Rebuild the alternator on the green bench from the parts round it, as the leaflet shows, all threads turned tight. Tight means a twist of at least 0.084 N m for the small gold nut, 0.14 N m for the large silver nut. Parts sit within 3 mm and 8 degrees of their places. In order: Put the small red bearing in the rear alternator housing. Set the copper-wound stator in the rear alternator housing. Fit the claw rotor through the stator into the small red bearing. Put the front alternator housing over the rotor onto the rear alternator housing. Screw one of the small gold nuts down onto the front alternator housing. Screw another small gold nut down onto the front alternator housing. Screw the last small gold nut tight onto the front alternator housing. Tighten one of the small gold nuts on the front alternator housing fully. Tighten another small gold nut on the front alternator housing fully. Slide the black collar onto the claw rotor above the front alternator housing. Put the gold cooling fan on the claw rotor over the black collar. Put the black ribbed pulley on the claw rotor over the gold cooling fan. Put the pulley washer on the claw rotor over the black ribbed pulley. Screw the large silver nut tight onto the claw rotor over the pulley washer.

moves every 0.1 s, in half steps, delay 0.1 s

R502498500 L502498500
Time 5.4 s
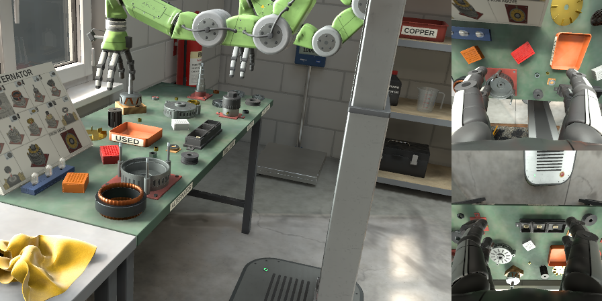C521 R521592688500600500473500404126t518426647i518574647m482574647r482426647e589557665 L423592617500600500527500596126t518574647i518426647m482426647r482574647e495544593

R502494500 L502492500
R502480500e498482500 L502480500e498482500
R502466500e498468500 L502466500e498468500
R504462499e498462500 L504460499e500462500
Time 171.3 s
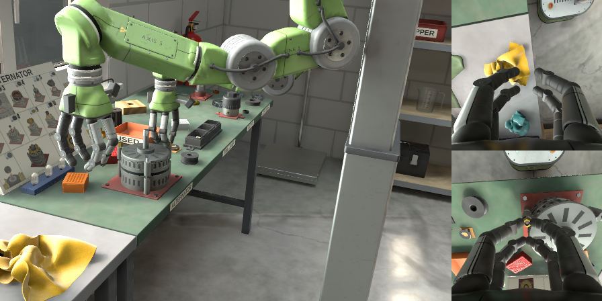C521 R464626589500600500447500415008t518489646i518513646m482504646r482493646e541573588 L441595467500600500588499453023t518520647i518480647m482481647r482519647e514546489

R516498511500612500500
R518498509500612498500
R519498504500610498500
R517498503500594500500
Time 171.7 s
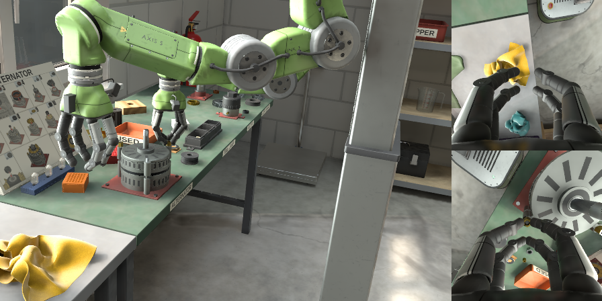C521 R467626591500600500401500484008t519489646i518513646m482504646r482493646e543576588 L441595467500600500588499453023t518520647i518480647m482481647r482519647e514546489

R514498499500570500500
R508498500500540500500
R504498499
hold
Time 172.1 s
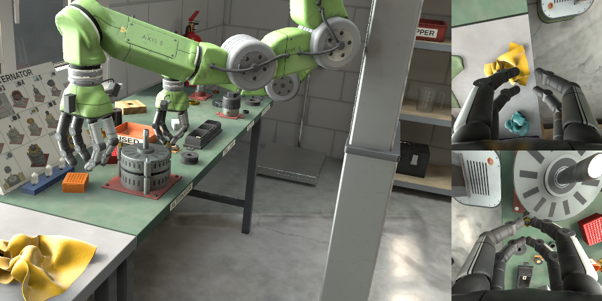C521 R469626591500600500402500518008t519489646i518513646m482504646r482493646e545577588 L441595467500600500588500453023t518520647i518480647m482481647r482519647e514546489

hold
Rt500510496i499486494m500486493r500515493
R502498500498498500500t500503499i500495498m500495498r500505498
R502498500498494500500t500499500i500501500m500501500r500499500
R500498500500486500500t500499500i500501500m500501500r500499500
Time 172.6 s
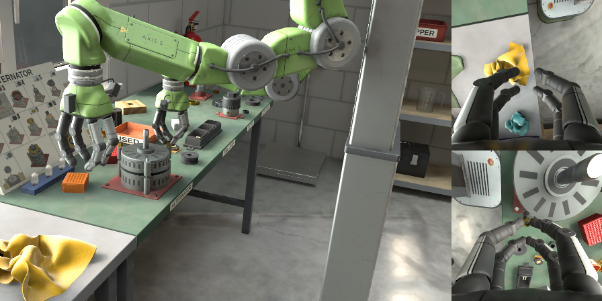C521 R469626591500600499401500516010t519488647i518514647m482505646r482492646e545577588 L441595467500600500588500453023t518520647i518480647m482481647r482519647e514546489

R496498501500458500500t500498500i500502500m500502500r500498500
R492498500500426500500t500498500i500502500m500502500r500498500
R487498498500406500500t500495500i500505500m500507500r500493500
R487500496500394500500t500494500i500508500m500512500r500491500
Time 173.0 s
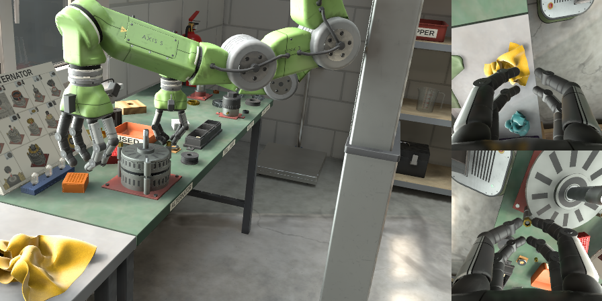C521 R467626591501600499406500467016t519485647i518517647m482508646r482489647e542575588 L441595467500600500588500453023t518520647i518480647m482481647r482519647e514546489

R488500492500390502500i500505500m500512500r500492500
R490498490500390502500i500501500
R493498487500390500500i500498500r500497500
R497498484500390500500
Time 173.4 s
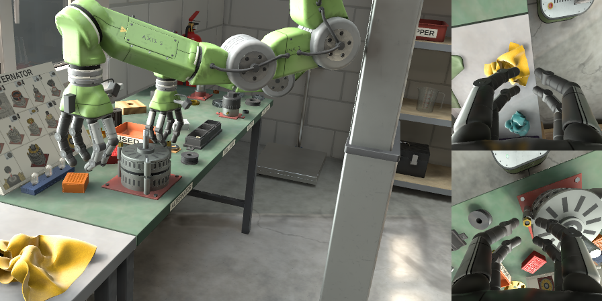C521 R464626588501600500462500408025t519481647i518521647m482519646r482481647e540573588 L441595467500600500588500453023t518520647i518480647m482481647r482519647e514546489

R499498484500390500500
R501498485500388500500
R505500487500390500500
R509500486500390500500
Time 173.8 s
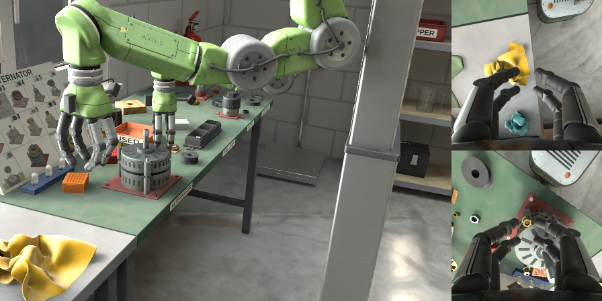C521 R464626585501600500544500410024t519480647i518520647m482519646r482480647e540572587 L441595467500600500588499453023t518520647i518480647m482481647r482519647e514546489

R514498487500390500500
R514498491498390500500
R517500493498390500500
R518500496500390500500
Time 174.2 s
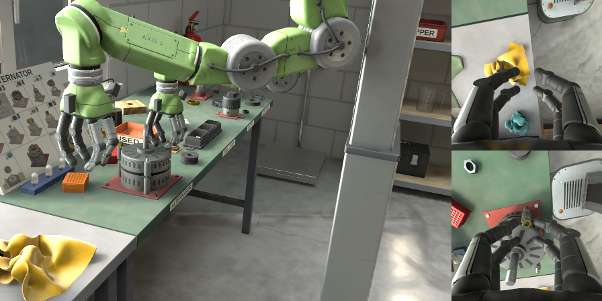C521 R467626582501600500596500472024t519480647i518520647m482519646r482480647e543570587 L441595467500600500588500453023t518520647i518480647m482481647r482519647e514546489

R518498500500390502500
R517498503500390502500
R518498507500388500500
R516500509500390500500
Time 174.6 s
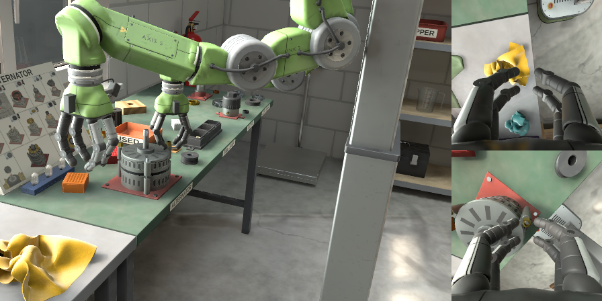C521 R470626583500600501584500554024t519480647i518520647m482519646r482480647e547568587 L441595467500600500588500453023t518520647i518480647m482481647r482519647e514546489

R515500511500390500500
R511498514500390500500
R507500517500390500500
R504500518500392500500
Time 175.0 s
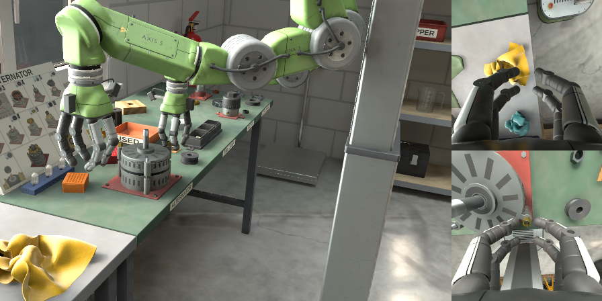C521 R472626586499600500516500599024t519480647i518520647m482519646r482480647e549566587 L441595467500600500588500453023t518520647i518480647m482481647r482519647e514546489

R503500514500408500500
R500498510500430500500
R501498506500460500500
hold
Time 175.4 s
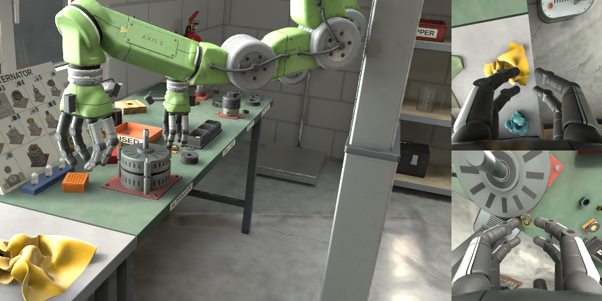C521 R472626588500600500464500593024t519480647i518520647m482519646r482480647e549564588 L441595467500600500588500453023t518520647i518480647m482481647r482519647e514546489

hold
hold
Rt500505500i500495500m500495500r500505500
hold
Rt500505500i500494500r500505500
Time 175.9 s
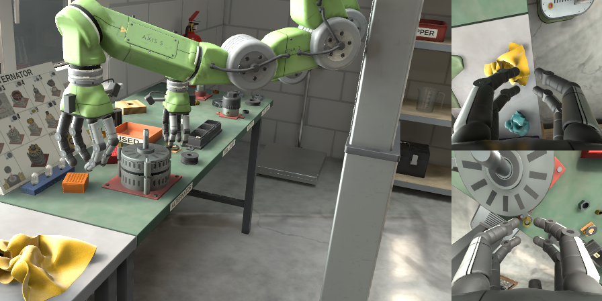C521 R472626588500600500463500593017t519484647i518517647m482517646r482483647e549564588 L441595467500600500588500453023t518520647i518480647m482481647r482519647e514546489

Rt500505500i500494500m500495500r500505500
Rt500505500i500494500m500495500r500505500
Rt500505500i500499500m500495500r500505500
Rt500500499m500495500r500505500
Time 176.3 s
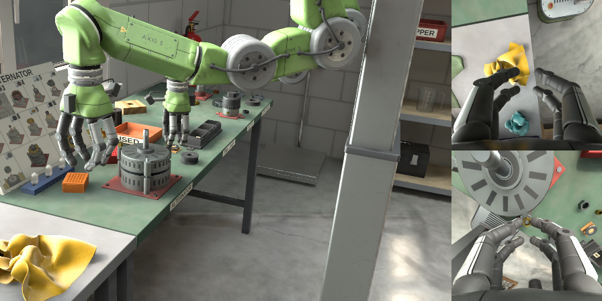C521 R472626588500600500463500593010t519488647i518514648m482511647r482489647e549564588 L441595467500600500588500453023t518520647i518480647m482481647r482519647e514546489

Rt500500499m500495500r500505500
Ri500499499m500495500r500505500
Rt500501500i500497499m500499500r500501500
Rt500507497i500490496m500493496r500507496
Rt500512495i500483492m500486492r500514492
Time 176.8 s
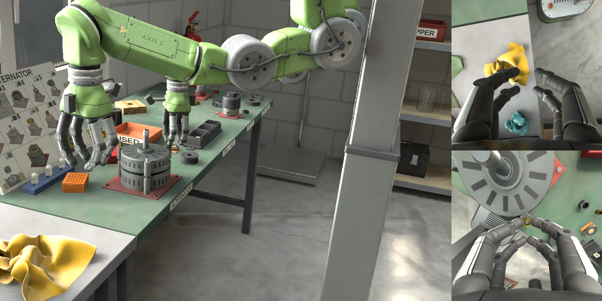C521 R472626588500600500463500593008t519489646i518513646m482506645r482494645e549564588 L441595467500600500588500453023t518520647i518480647m482481647r482519647e514546489

Rt500515493i500479490m500482490r500518490
hold
R502498500500516500500t500513494
R503498495500542500500
R504498489502570500500i500480491
R501498485502594500500
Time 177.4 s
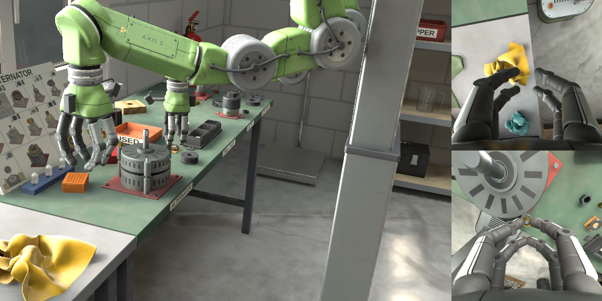C521 R472626587500600500485500599008t519489646i518512646m482505645r482495645e549565588 L441595467500600500588500453023t518520647i518480647m482481647r482519647e514546489

R499500486500608502500
R495500487500614502500
R493498487500614500500
R490498490498612500500
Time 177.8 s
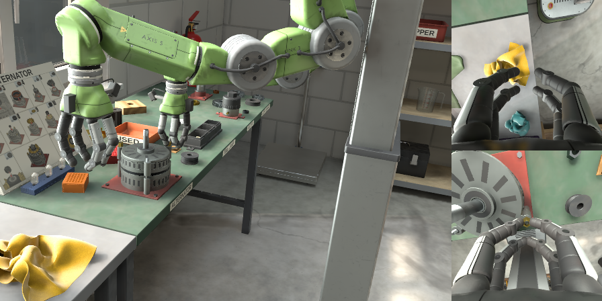C521 R471626584500600501562499579008t519489646i518512646m482505645r482495645e548568587 L441595467500600500588500453023t518520647i518480647m482481647r482519647e514546489

R489500494498612500500
R487500496500612500500
R486500501500614500500
R486500503500614500500
